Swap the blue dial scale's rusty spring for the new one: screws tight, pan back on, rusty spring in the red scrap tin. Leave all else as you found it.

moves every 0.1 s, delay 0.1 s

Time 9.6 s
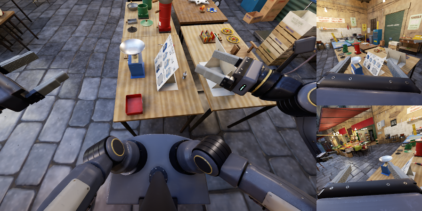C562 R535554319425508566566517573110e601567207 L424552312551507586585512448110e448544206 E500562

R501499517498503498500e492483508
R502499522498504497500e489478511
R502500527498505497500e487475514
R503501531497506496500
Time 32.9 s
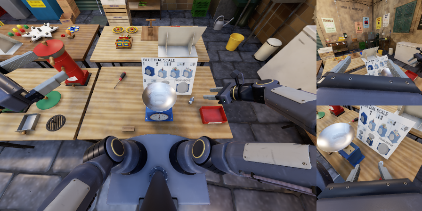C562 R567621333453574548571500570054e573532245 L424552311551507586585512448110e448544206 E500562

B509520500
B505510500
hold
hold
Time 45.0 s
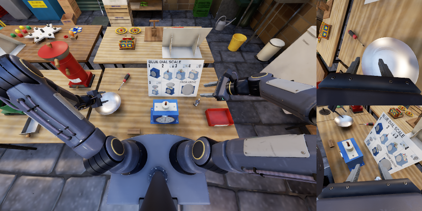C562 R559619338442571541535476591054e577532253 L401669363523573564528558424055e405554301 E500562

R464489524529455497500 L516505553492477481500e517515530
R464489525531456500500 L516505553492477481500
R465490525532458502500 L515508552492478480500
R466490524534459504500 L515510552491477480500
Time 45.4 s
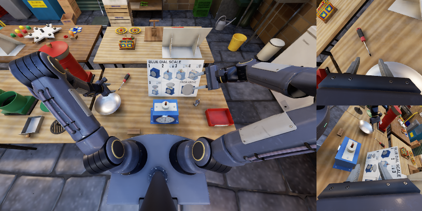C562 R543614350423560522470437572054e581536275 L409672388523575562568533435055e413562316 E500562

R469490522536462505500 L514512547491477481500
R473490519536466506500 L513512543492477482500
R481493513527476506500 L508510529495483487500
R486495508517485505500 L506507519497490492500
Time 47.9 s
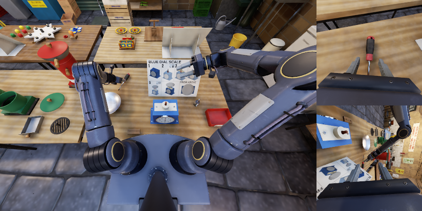C562 R528610361411545502455411498054e584543292 L418689418524577559593499463055e426588334 E500562

L505515512
L504511509
L502507505
hold
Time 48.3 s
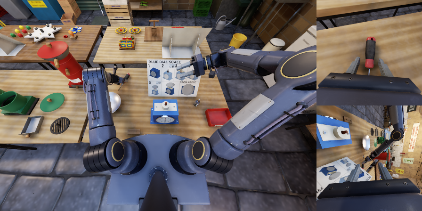C562 R528610361411545502455411498054e584543292 L420695424524577560593500463055e428595336 E500562

hold
L500499499500500500460
L500499499500500500460
L500499499500500500460
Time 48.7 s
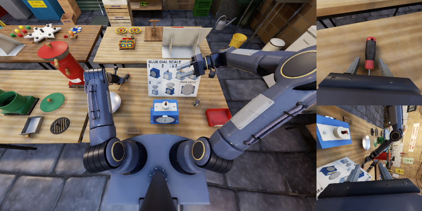C562 R528610361411545502455411498054e584543292 L420695424524577560593500463055e428595337 E500562

hold
L500499499500500500460
L500499499500500500463
hold
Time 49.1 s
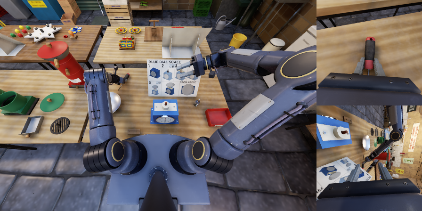C562 R528610361411545502455411498054e584543292 L420695424524577560593500463027e428595337 E500562

hold
L500498499
L500491499
L500483499
L501480499
L501482498
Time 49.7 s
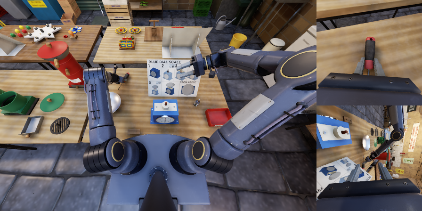C562 R528610361411545502455411498054e584543292 L420691424524577560593500463027e428591336 E500562

L500488499
hold
hold
hold
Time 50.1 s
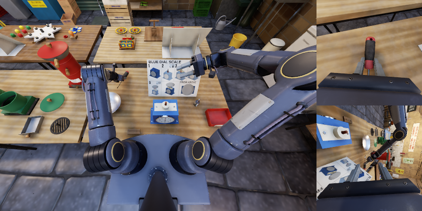C562 R528610361411545502455411498054e584543292 L420688424524577560593500463027e429589335 E500562

L500490499e506495500
L501479498
L506465495500502499500
L511458490499504497500
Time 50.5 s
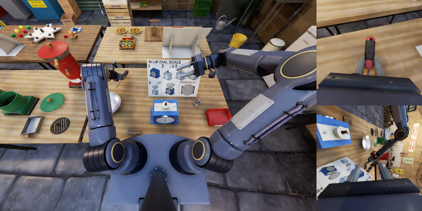C562 R528610361411545502455411498054e584543292 L421681423525577559593499462027e431584334 E500562

L520456482497506494500
L529458474496509491500
L534461470496513491500
L535462469498516493500
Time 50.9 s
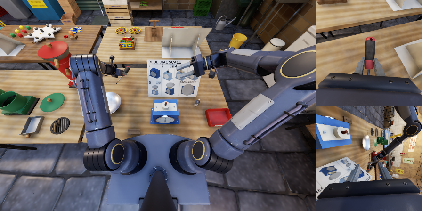C562 R528610361411545502455411498054e584543292 L431664414539576552587488452027e432569328 E500562

L536461469500520495500
L537463468502522495500
L538464466504523495500e501479483
L539466465505524495500
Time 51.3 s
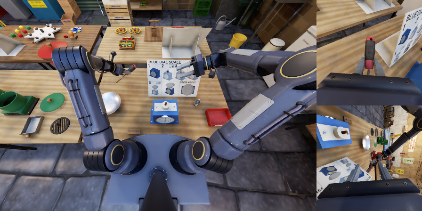C562 R528610361411545502455411498054e584543292 L444650403555572542572484432027e432560321 E500562

L541469464505523494500
L542472463506523493500
L543477461507523493500
R499500499 L544481459508523492500
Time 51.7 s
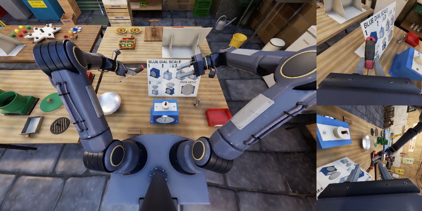C562 R528610361411545502455411498054e583543292 L460638389572564527545486412027e432552314 E500562

R495502499 L545485458508522491500
R488505499 L543489459508520491500
R480510500 L541490461509519492500
R475512500 L536492466509517492500
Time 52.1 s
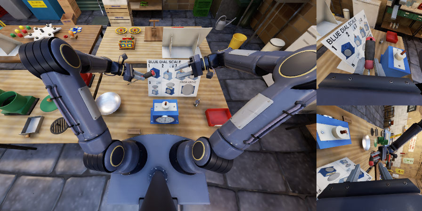C562 R524611361411545502455411498054e583544293 L478633372584553510516494401027e431548309 E500562

R473513500 L527494475507512494500
R474513500 L517496483504508495500
R480509500 L508497490502504497500
R487506500 L504499495
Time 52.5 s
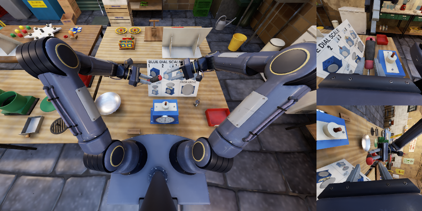C562 R513617362411545502455411498054e581546298 L488631363589545501500502400027e430547308 E500562

R493503499
hold
R499500499
hold
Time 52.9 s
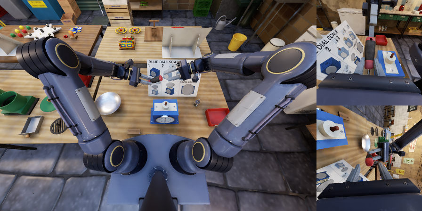C562 R511618362411545502455411498054e580546299 L489631362589545501500502400027e430547308 E500562

hold
R493503499500499500500
R485507500
R475511501500499500500
R470514500
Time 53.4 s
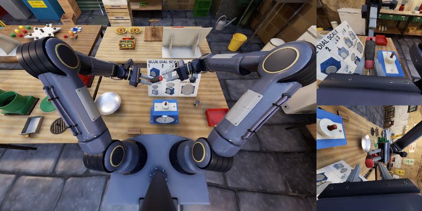C562 R506621362411545501455411498054e579548302 L489631362589545501500502400027e430547308 E500562

R468515499
R470515499 L500499498
R476511499
R483508499
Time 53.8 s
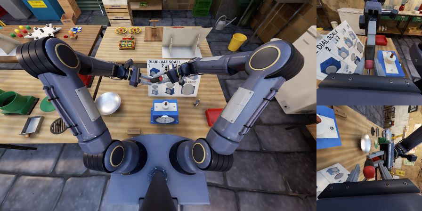C562 R494627362411545500455411498054e575551309 L489631362589545501500502400027e430547308 E500562

R491504499
hold
hold
R501499498500500500460
R500499498500500500460
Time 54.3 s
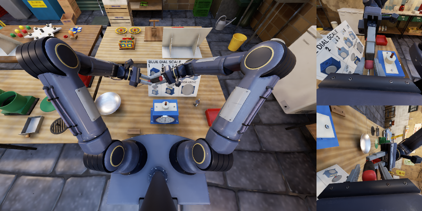C562 R491629362411545501455411498054e574552310 L489631362589545501500502400027e430547308 E500562

R500499499500500500460
R500499499500500500460
R500500499500500500467
hold
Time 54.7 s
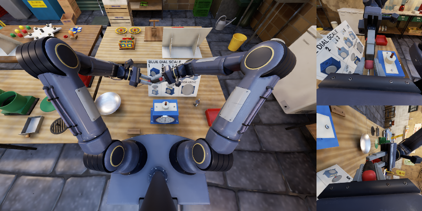C562 R491629362411545501455411498029e574552310 L489631362589545501500502400027e430547308 E500562

hold
hold
R500499499
hold
hold
L500499499501500500529
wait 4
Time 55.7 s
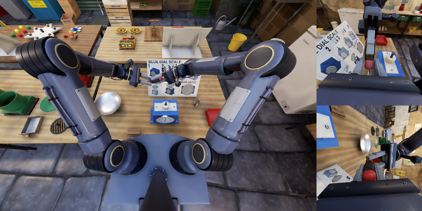C562 R491629362411545501455411498029e574552310 L489631362589545501500502400046e430547308 E500562

hold
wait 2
L496497499500500500516
L489494499
L479490497e497496493
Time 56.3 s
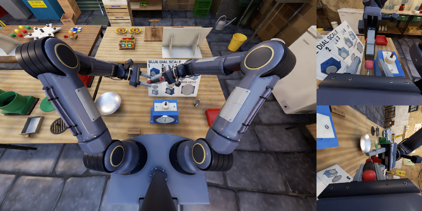C562 R491629362411545501455411498029e574552310 L488630362589545501500503400056e430547307 E500562

L469487494500500501500e494493489
L471492484500498504500
L478504469500495507500
R501499497498501498500 L487516457499493510500
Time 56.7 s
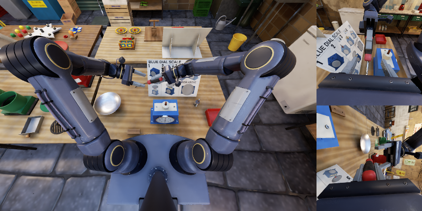C562 R491629362411545501455411498029e574552310 L477627358588548503502503400072e427542299 E500562

R501497494493504495500 L493521453499492511500
R501495490488507491500 L496523453498492511500
R501492486484510488500 L497524453498492511500
R502491483482513484500 L497524454498491510500
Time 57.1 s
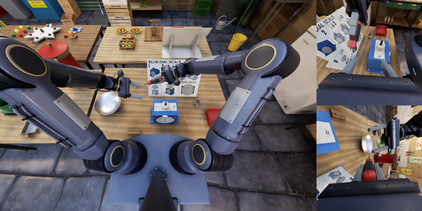C562 R491628361414551500449414509029e572548307 L474635342580559511512502401072e425537289 E500562

R502490482482514482500 L498523455499491510500
R502490481483515481500 L502525462498492509500
R503490481484517481500 L510527475497493506500
R503490482485518481500 L514525489497495503500
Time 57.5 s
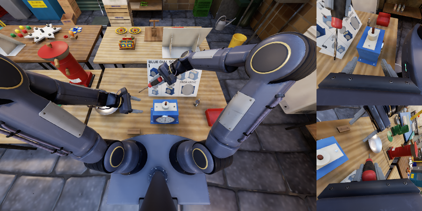C562 R492624354429571500435435540029e563538296 L473645325569569519524503403072e424534280 E500562

R504490482486518481500 L513518497498497501500
R503488481487520481500 L509511500
R504488480489521481500 L505504500
R504488480491521481500 L502501500
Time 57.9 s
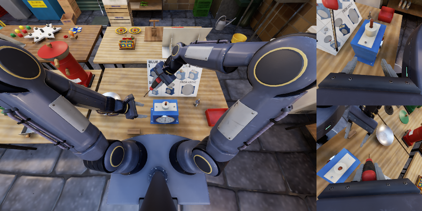C562 R494620346451587500436464567029e556532285 L478653322567572520529500404072e425537289 E500562

R504488480492522480500
R504488481493523480500
R504489481495523481500
R504495481497523482500
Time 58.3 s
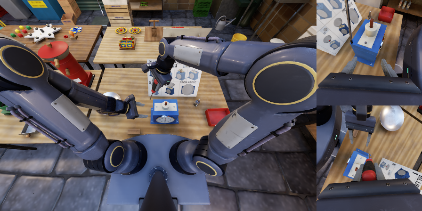C562 R495615338480598500457491590029e547529276 L479653322567572520529500404072e425537290 E500562

R504504484498523485500
R503512488498520490500
R502515494499513495500
R501512498500506499500
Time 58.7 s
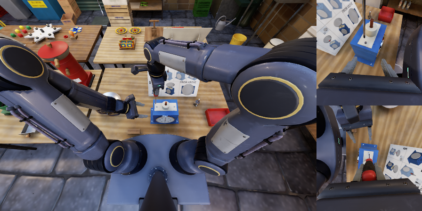C562 R497617333499600500484500599029e540529274 L479653323567572520529500404072e426537290 E500562

R500507499500503500500
hold
hold
hold
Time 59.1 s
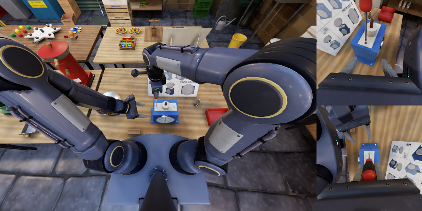C562 R496620332500600500488500599029e539530274 L479653322567572520529500404072e425537290 E500562

hold
hold
R501500499
L502499499
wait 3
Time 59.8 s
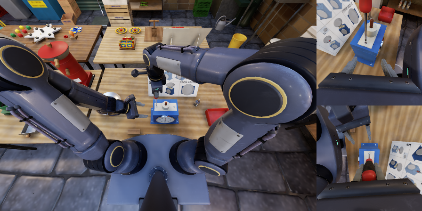C562 R497620333500600500488500599029e539530274 L479653322567572520529500404072e426537290 E500562

R501504499
R501508499
R501509499
R501505499
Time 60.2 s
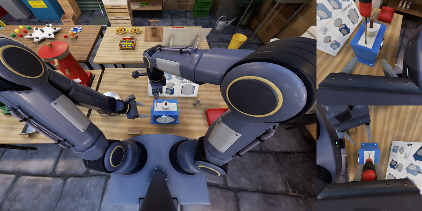C562 R497623333500600500488500599029e538530275 L479653322567572520529500404072e426537290 E500562

R501504499
R501505499500497500500
R500504499500477500500
R500504499500456500500
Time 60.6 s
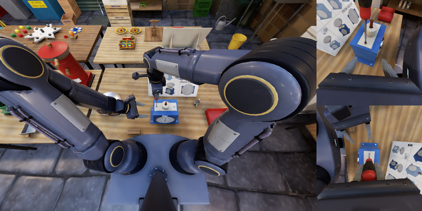C562 R497624333500600500484500599029e537530276 L479653323567572520529500404072e426537290 E500562

R500504498500443501500
R501504498500441501500
R501504498499440501500
R500504499499440501500
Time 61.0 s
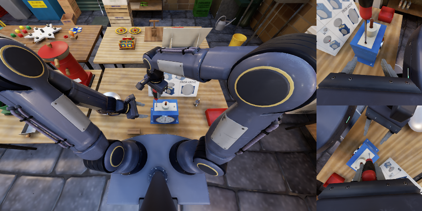C562 R497624333500600501419500559029e542530279 L479653323567572520529500404072e425537290 E500562

R500504498499440500500
R500504498499441500500
R501503498499441500500
R501503498499441501500
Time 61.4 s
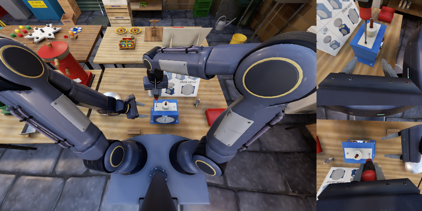C562 R496624333500600500402500479029e547531283 L479653323567572520529500404072e426537290 E500562

R501503498499440501500
R501503498500441500500
R501503498500441500500
R501503498500440500500e506504508
